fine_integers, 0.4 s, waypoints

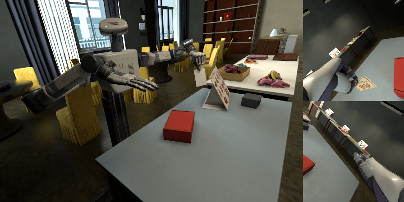R 529 -290 357, 31 14 -94, 85 39 34, 30, tips 56 104 74, 27 143 97, 4 153 102, -17 145 98, -40 123 85. L 528 290 358, 31 -14 -94, -85 40 -34, 0, tips 15 -40 123, 17 -49 125, 6 -45 63, -10 -43 56, -22 -41 51. Base. Camera 977 -679 597, -63 67 -40, 75 66 -8
52854,-28974,35671,15753,24623,4287,2956,5585,10386,7405,2693,14350,9679,428,15333,10179,-1735,14469,9764,-4027,12260,8539,52814,28998,35755,-15721,24609,-4335,0,1509,-3984,12335,1745,-4935,12457,624,-4506,6272,-969,-4334,5561,-2186,-4130,5106,0,0,0

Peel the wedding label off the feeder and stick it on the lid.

52864,-28912,35697,15744,24600,4308,2987,5585,10390,7400,2666,14363,9700,404,15297,10226,-1741,14393,9819,-4021,12277,8570,52831,29057,35727,-15725,24625,-4326,0,1805,-5469,11745,2004,-3323,11672,625,-4511,6267,-983,-4274,5578,-2140,-4109,5159,-51,-8026,1502
